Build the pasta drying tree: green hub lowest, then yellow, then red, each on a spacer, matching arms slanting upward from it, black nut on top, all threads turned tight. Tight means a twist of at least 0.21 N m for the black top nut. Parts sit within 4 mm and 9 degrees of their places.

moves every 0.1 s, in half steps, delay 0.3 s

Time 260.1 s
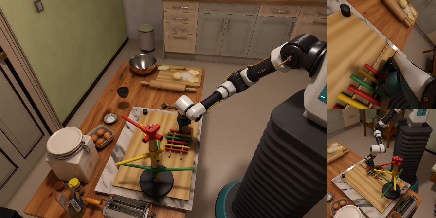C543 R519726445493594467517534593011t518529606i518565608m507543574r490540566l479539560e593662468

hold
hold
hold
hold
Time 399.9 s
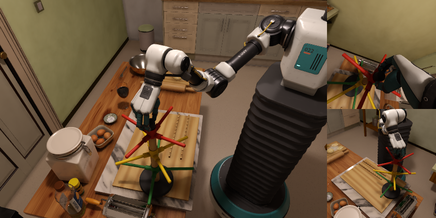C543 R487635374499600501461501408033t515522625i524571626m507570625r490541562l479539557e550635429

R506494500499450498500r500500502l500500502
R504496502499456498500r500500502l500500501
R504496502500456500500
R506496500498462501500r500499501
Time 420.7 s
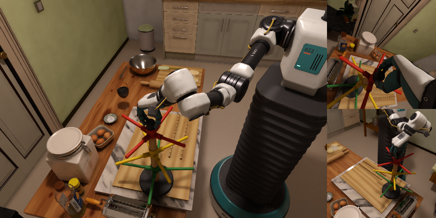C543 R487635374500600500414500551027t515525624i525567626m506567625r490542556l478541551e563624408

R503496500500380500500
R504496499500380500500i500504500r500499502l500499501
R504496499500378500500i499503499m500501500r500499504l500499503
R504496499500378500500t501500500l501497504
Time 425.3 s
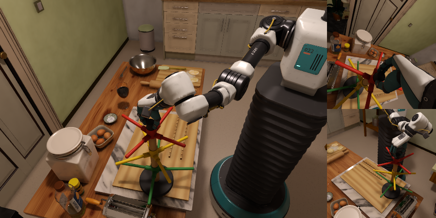C543 R487635374499600500424499565024t515525624i524563625m507564626r490543556l478542551e563619406

R504498499500428497500
R503498500500404500500t500501500
R501498502500388500500
R503496500500382500500i499499500
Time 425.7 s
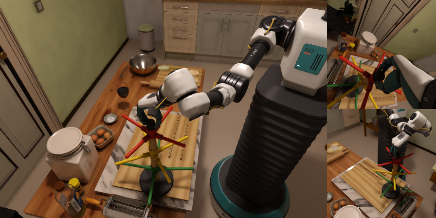C543 R487635374500600500414500551030t515522624i524567625m507568626r490541556l478541551e563624408

R504494499500380500500
R504496499500380500500i500502500m500503499r500499504l501500502
R504496499500378500500i500503500
R504496499499380498500r500499504
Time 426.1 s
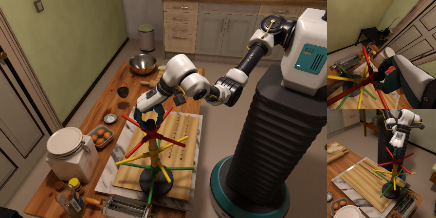C543 R487635374501600501402501479030t516523624i524568625m507569626r490541556l478541551e561636417

R503494500499380498500r500500503l500500502
R504494502499384498500r500501503
R506494500497406497500r500500503
R506494500497432497500m500499500l500500502
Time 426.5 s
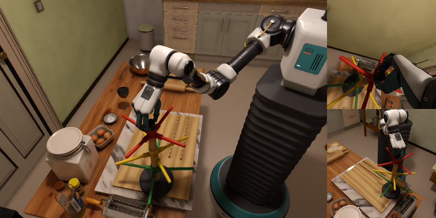C543 R488636374499600502452501412032t516523624i524570625m507571625r490540560l478541553e550635429

R506496500499448498500r500500502
R504496502500452500500r500500502
R503496500500454500500t499500501l500500502
R504496502498464501500
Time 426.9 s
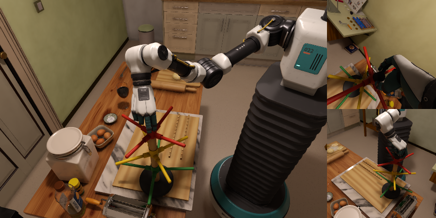C543 R488635374500600500518500402033t516523624i524570625m507571625r490540564l478541555e543622430

Rl501498502
R505496503501494502500
Rl500499501
hold
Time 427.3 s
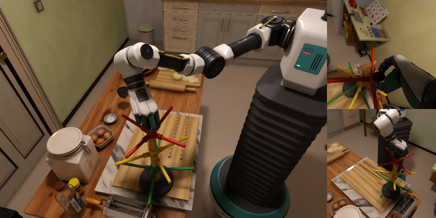C543 R488635374500600500547500412033t515522625i524570625m507571625r490540566l478541558e542607426

R506496500500502500500t500507499i500495500m500495500l500500501
R506496500500504500500
R506496500500504500500t500501500i500495500m500495500
R506496500500506500500i500495500m500495500
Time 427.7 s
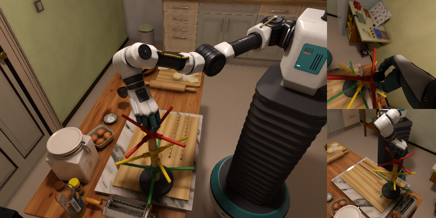C543 R488635374499600500550500413032t515523625i524570625m507571625r490540566l478539559e542605426

R506496500500512500500t500502500i500499500m500499500
R504498502498526501500t501509498i500499499m499499499l500500499
R504498502498542501500t502515497i499497499m499497499r500500497l501500497
R504498502500560500500t502516496i499495499m499495498
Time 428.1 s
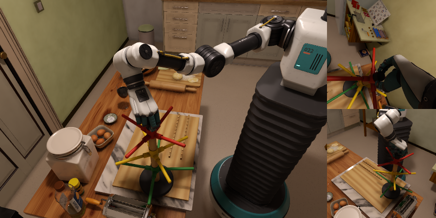C543 R488635374500600500547500412026t515524625i524565626m507565626r490540566l479539560e542607426

R506496500500576500500i499494499r500500497l501501497
R506496498500588500500i499493498m500494497r500500497l501500497
R506496498500602500500t503513497m500494498l500500498
R504496499500612500500t504514497r500500497l500500498
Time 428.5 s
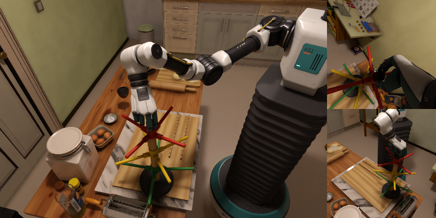C543 R487635374499600500521500402024t514526624i524566625m506565625r490540563l479539557e543621430

R504496499500620500500r500500497l500500498
R504496499500620500500
R504496499501620502500r499501498l500501498
R504496499503620500500
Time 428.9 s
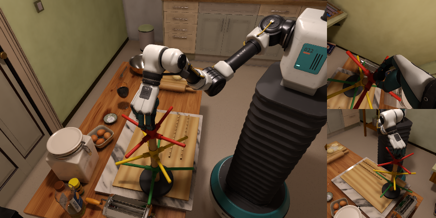C543 R487635374500600500452500412023t513527624i524565625m506565625r491540560l479539555e550635430

R504496499503620500500
R504496499503616500500r500501499l500501499
R504496499503604500500
R503496500503594500500
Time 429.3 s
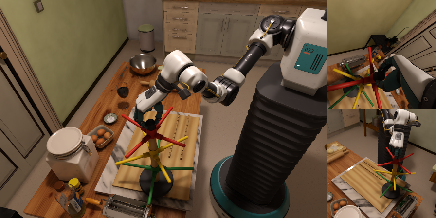C543 R487635374501600499402501479023t514527624i524565625m506565625r490541558l479540552e561637417

R504496502501570502500r500501499l500501499
R504494502501536502500
hold
hold
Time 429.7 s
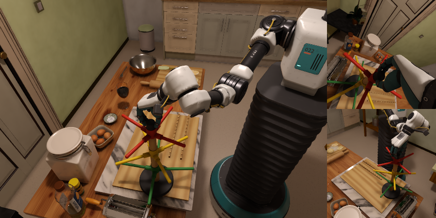C543 R487635374501600499415501552023t514527625i524565625m506565625r490541557l478541551e563624408

hold
R503496500500496500500t502507498i499496499m500497499
R503496500500490500500t499500500i500499500m500501500
R503496500500476500500t500498500i500502500m500502500
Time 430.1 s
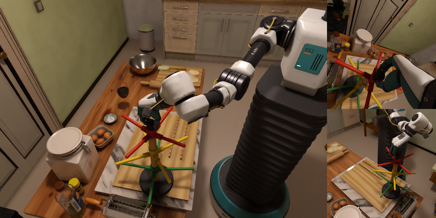C543 R487635374500600500424500565023t514527625i524565625m506565625r490542556l478542551e563619406

R503496500500458500500t500496500i500504500m500504500
R503498500502428499500t500496500i500504500m500504500
R503496500500404500500
R503496500500390500500t500499500m500502500r500499502l500499501
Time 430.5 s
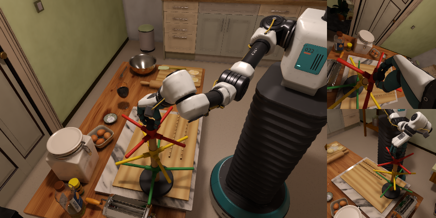C543 R487635374500600500419500559026t514525625i524567626m506566625r490542556l478542551e563622407

R503496500500382500500r500497503
R504496499500380500500t501501500r500499506l501498505
R504496499500380500500r500499504l501499504
R504496499500380500500r500500503l501499506
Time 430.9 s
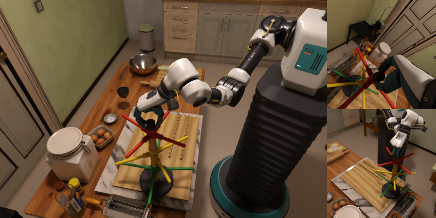C543 R487635374501600500400501500033t514521625i524570626m506570625r490542556l478542551e562634414

R504496499499378498500r500500502
R506496500499382498500r500500502l500499504
R504496502499384498500r500500502l500500502
R504494502499406498500r500500502l500500501
